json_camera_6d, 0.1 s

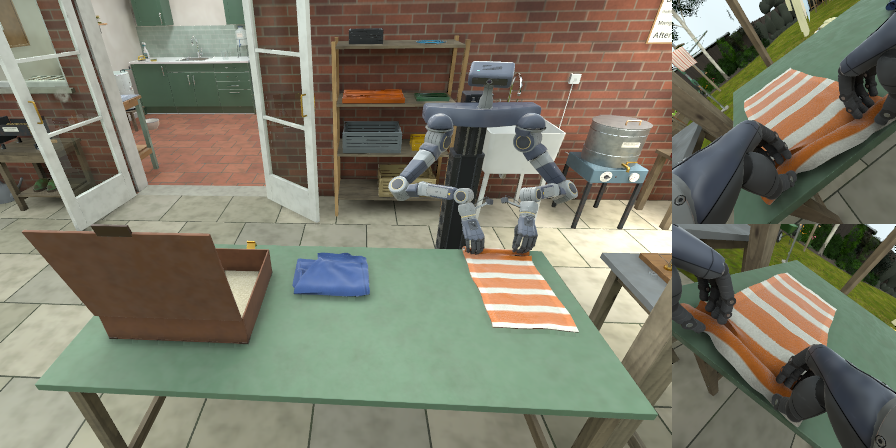R 606 106 1577, 18 80 57, 10 57 -82, 15, tips 15 32 124, 21 62 125, 4 62 125, -12 62 122, -28 65 110. L 761 102 1552, -15 88 44, 21 -41 89, 17, tips 15 -30 124, 21 -63 125, 4 -63 125, -13 -63 122, -27 -65 109. Base. Camera 1744, -2 -85 -52
{"right": {"position": [0.606, 0.106, 1.577], "rotation": [0.979, -0.204, -0.024, 0.098, 0.566, -0.819], "gripper": 0.015, "thumb": [0.015, 0.032, 0.124], "index": [0.021, 0.062, 0.125], "middle": [0.004, 0.062, 0.125], "ring": [-0.012, 0.062, 0.122], "little": [-0.028, 0.065, 0.110]}, "left": {"position": [0.761, 0.102, 1.552], "rotation": [-0.966, -0.225, 0.130, 0.215, -0.410, 0.886], "gripper": 0.017, "thumb": [0.015, -0.030, 0.124], "index": [0.021, -0.063, 0.125], "middle": [0.004, -0.063, 0.125], "ring": [-0.013, -0.063, 0.122], "little": [-0.027, -0.065, 0.109]}, "base": [0.000, 0.000, 0.000]}

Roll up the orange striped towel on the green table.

{"right": {"position": [0.606, 0.107, 1.577], "rotation": [0.978, -0.205, -0.024, 0.098, 0.567, -0.818], "gripper": 0.016, "thumb": [0.015, 0.032, 0.124], "index": [0.021, 0.062, 0.125], "middle": [0.004, 0.062, 0.126], "ring": [-0.012, 0.061, 0.121], "little": [-0.028, 0.065, 0.110]}, "left": {"position": [0.761, 0.108, 1.555], "rotation": [-0.967, -0.228, 0.116, 0.214, -0.473, 0.855], "gripper": 0.017, "thumb": [0.015, -0.031, 0.124], "index": [0.021, -0.063, 0.125], "middle": [0.004, -0.063, 0.125], "ring": [-0.013, -0.063, 0.122], "little": [-0.027, -0.065, 0.109]}, "base": [0.000, 0.000, 0.000]}
